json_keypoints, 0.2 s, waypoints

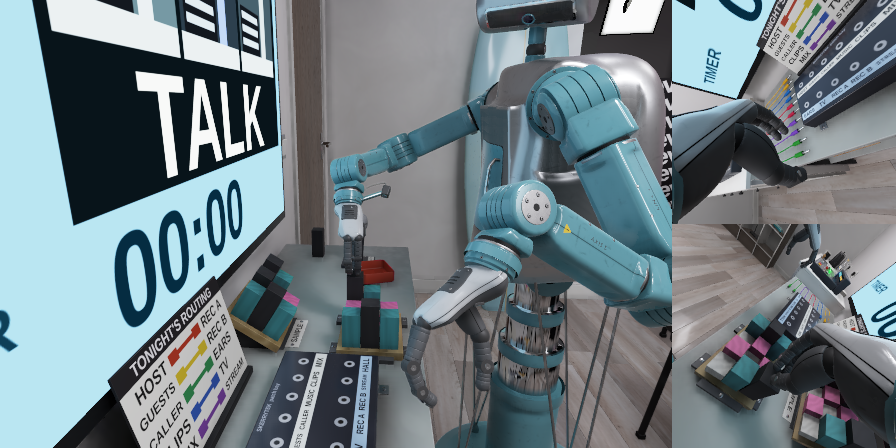R 419 107 137, -3 -2 -100, -1 100 -2, 5, tips 15 37 125, 21 57 126, 4 56 125. L 266 541 165, -14 32 -94, -92 -40 0, 58, tips 15 -10 124, 21 -83 125, 4 -84 125. Base. Camera 344 987 482, 13 -95 -27, -99 -13 -1
{"right": {"points": [422.8, 108.9, 256.5, 419.0, 94.4, 136.8, 418.7, 119.3, 136.4], "thumb": [15.2, 36.8, 124.7], "index": [21.3, 57.1, 125.7], "middle": [4.4, 56.3, 125.0]}, "left": {"points": [283.3, 503.2, 277.7, 230.6, 525.5, 165.2, 302.2, 556.7, 164.9], "thumb": [15.3, -10.4, 124.4], "index": [21.1, -83.5, 125.2], "middle": [4.2, -83.7, 125.3]}, "base": [0.0, 0.0, 0.000]}

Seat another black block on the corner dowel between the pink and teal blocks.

{"right": {"points": [421.0, 105.3, 220.8, 417.4, 88.6, 101.4, 417.2, 113.9, 100.5], "thumb": [15.1, 37.2, 124.7], "index": [21.4, 56.3, 125.4], "middle": [4.4, 57.1, 125.8]}, "left": {"points": [283.1, 503.2, 277.9, 230.4, 525.4, 165.4, 302.0, 556.6, 165.2], "thumb": [15.4, -10.3, 124.4], "index": [21.1, -83.9, 125.6]}, "base": [-0.1, 0.4, 0.000]}
